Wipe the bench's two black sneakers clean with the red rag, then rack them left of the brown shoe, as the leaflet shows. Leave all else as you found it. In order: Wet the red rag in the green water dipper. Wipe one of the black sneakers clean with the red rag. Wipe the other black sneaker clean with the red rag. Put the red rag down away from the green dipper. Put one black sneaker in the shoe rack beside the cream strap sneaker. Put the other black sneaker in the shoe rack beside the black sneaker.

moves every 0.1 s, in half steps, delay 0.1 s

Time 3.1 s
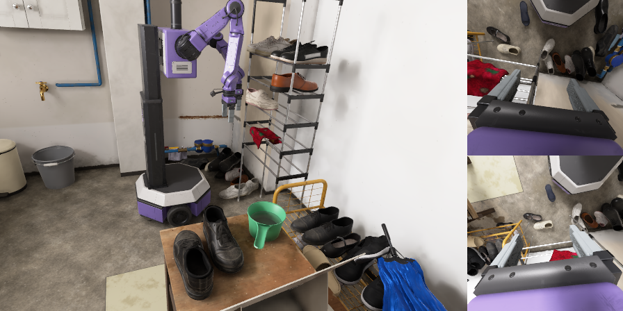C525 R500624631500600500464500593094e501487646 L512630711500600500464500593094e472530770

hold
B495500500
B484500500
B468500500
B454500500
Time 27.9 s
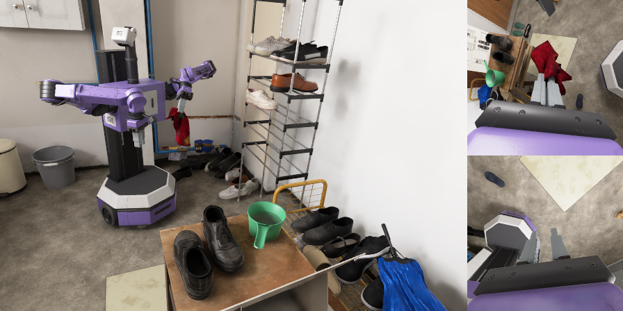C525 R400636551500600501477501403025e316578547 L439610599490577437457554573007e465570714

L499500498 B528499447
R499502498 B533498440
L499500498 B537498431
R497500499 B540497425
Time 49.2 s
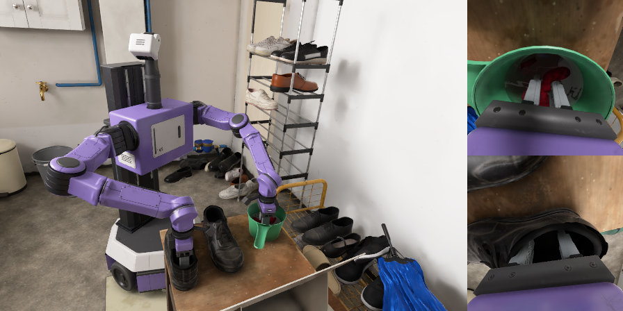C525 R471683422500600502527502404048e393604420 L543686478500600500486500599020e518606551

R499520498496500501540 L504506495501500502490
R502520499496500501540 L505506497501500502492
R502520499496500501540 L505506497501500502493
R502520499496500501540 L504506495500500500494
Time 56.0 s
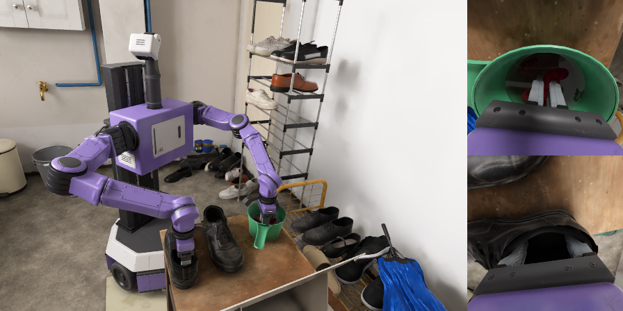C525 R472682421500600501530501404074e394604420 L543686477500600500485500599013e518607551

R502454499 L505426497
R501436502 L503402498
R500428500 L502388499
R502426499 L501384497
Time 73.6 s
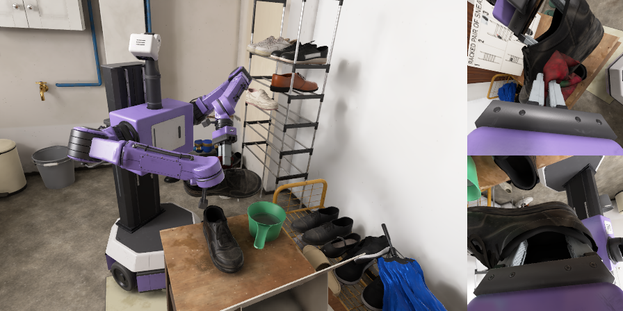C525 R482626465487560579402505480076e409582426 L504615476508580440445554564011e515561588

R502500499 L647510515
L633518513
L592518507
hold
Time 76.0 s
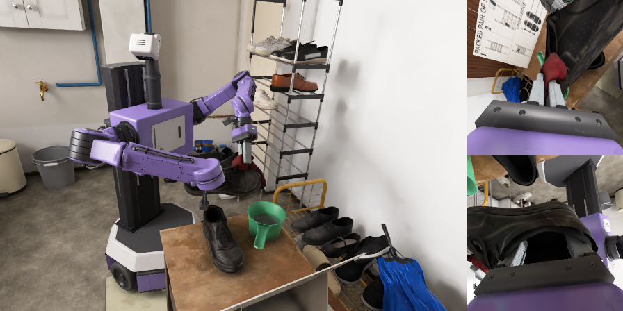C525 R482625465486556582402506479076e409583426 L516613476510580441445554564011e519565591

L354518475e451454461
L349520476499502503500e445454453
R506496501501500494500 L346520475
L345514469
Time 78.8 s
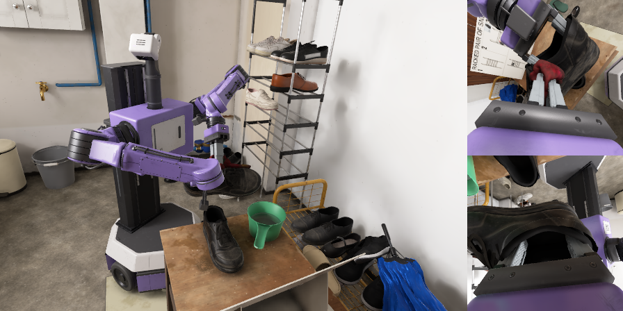C525 R482626465487557581403508479077e409583426 L491613469510580441445554564011e511558581

L347514462e420464434
L369524452e423476427
R507494503501500497500 L408530452e441492436
L477512474e478496479
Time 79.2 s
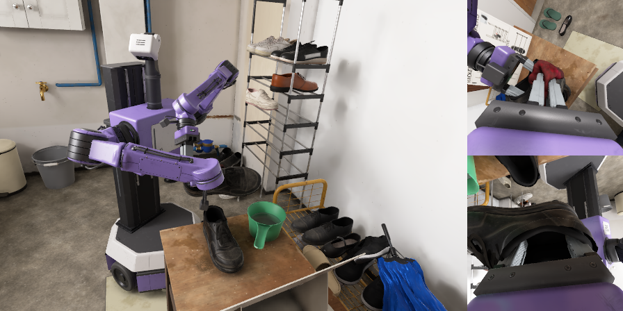C525 R482625465487557581403509478076e409583426 L466615463510581442445553565011e499553570

L538484503e514496524
R504500499 L594474530e547500565
L628484540e561508577
R503502498501500497500 L639494532500500500500e559516571
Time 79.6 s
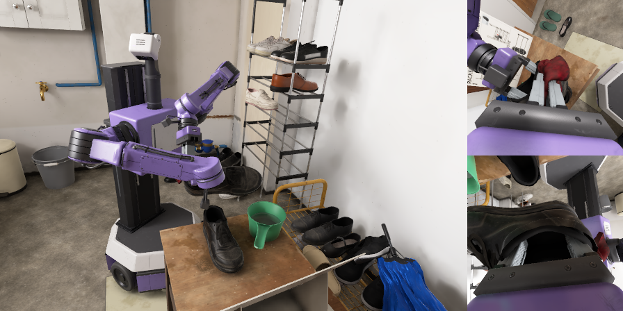C525 R483625465487558581403509478076e409583426 L472613464508580441445553565011e500553569

L637496519e548520559
L630498512e539522546
R499498498501500497500 L626500513e535522544
L627504519e535522547
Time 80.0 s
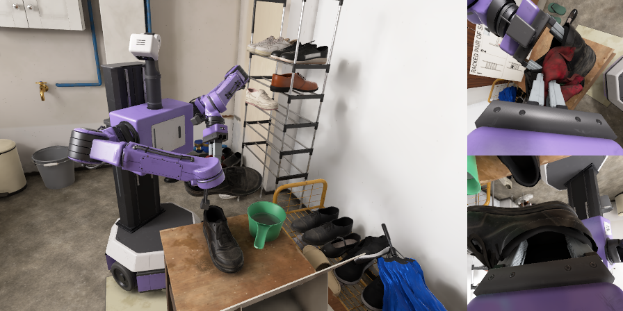C525 R483625465488558580403509478076e409583426 L495612468508580441445553565011e511558579

R502500499 L635510523e535526547
L648518527e536534548
L639522525e531534542
L549512507e506504520
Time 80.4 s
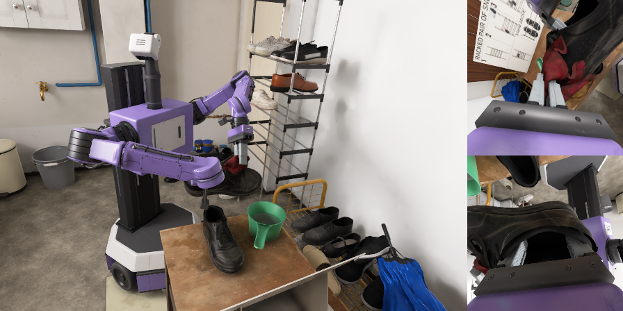C525 R483625465488558580403508479076e409583426 L519613472508580441445553565011e518564586

R502498499501498494500 L439492486
R501498497 L363484471
L351486467
L370496471501502502500
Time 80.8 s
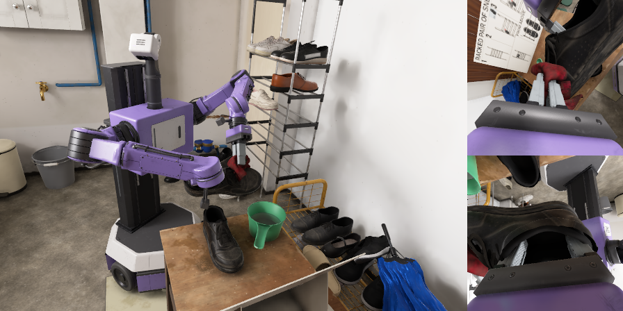C525 R482625465487559580403509478076e409582426 L510612470509580441446554565011e517564585

L384502476
L385508482
L380514486
R506496501501500497500 L372514477e437464458
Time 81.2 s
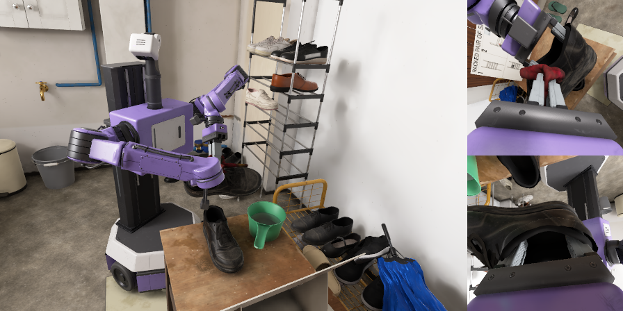C525 R483626465488559580403509478077e409583426 L490611467509581441446553565011e510558578

R506496501501500497500 L367514463
R506496501 L378518453
L401524452
L443522464
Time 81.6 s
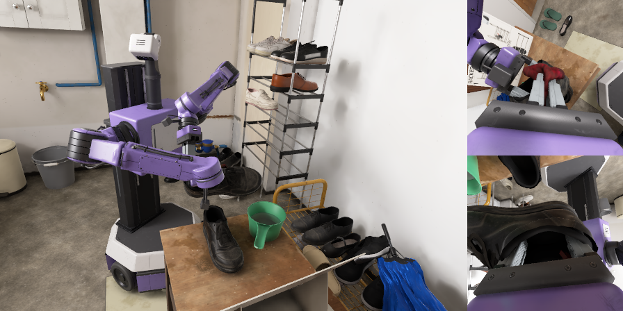C525 R483626465488559580403511477076e409583426 L468613461509581442446553565011e499553569

L476512480
hold
R503500501
hold
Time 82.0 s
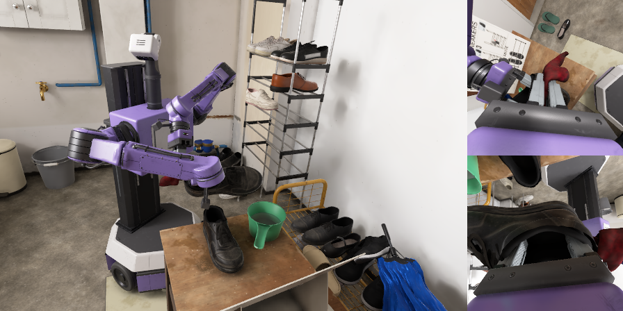C525 R483625465488559580403510477076e409583426 L463615458508581442446553565011e495554563

hold
hold
hold
hold
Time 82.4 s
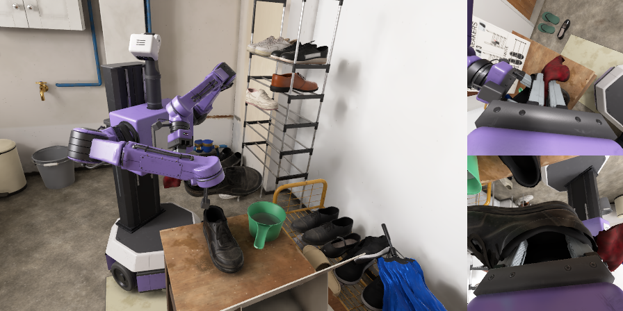C525 R483625465488559580403510477076e409583426 L463615458508581442446553565011e496554563

R504502499498500497500 L519502524
R506502498495500493500 L543502548
R507502500494500492500 L589500562500502500500
R507500500496500491500 L628496558e563506590
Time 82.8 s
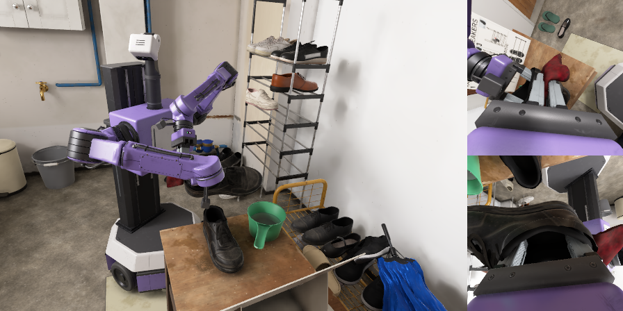C525 R483626465489561579403511477076e409582426 L467615463508580441446553565011e498554567

R506502498497498492500 L651496539e564518582
R505502497497498492500 L655494524503500501500e555524569
R503502498495498493500 L652492516e547528557
R503502498494498492500 L651486517502500499500e539528553
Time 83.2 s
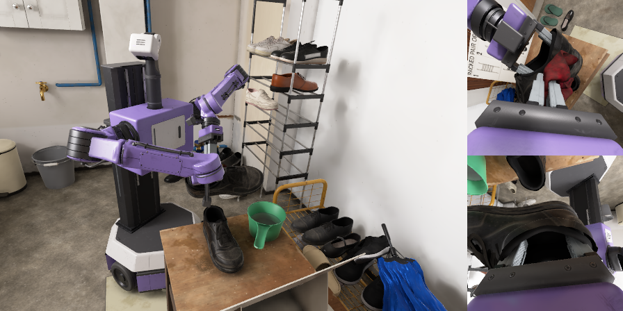C525 R484626465491564577404514477076e408582426 L491613470506581441446552566011e510557580

R504502499494498492500 L649488521500502500500e535528551
R504500499493496490500 L649496526e533530548
R504500499495496489500 L646508525
R506500498495496489500 L631514524502502499500
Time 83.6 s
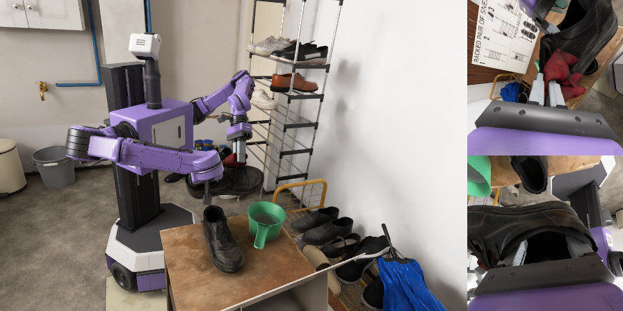C525 R485626465493568573404516476076e407581426 L516611474505581441447552567011e518564588

R508504497490496485500 L563504510
R511504495484496480500 L483490493503504501500
R514506495478496476500 L412484478503504501500
R514504493479496473500 L381492473503506501500
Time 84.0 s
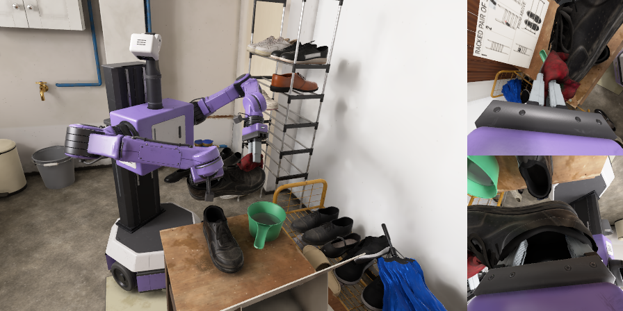C525 R486627465497574567406521472077e406580426 L525611475504581442448551568011e521568590

R517506493478496476500 L374506473504506502500
R518504495480496478500 L386514477502508503500
R518500497484496480500e473500497 L459508490
R514496500490498482500 L545498505
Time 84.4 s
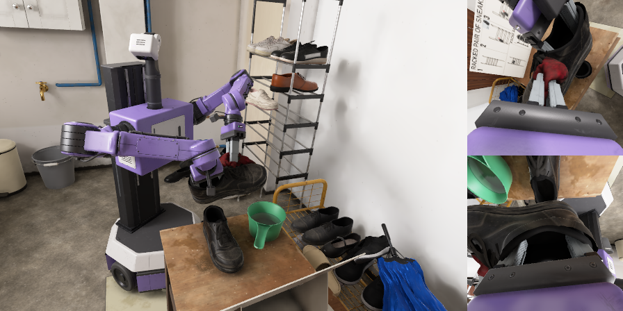C525 R488629463505583556410528467077e404579427 L505611471503582443450550570011e517563585

R513494501494498487500 L612490525502504503500
R510498500495498489500 L636492535
R506500498496498491500 L631494541
R505500497495498489500 L609498534
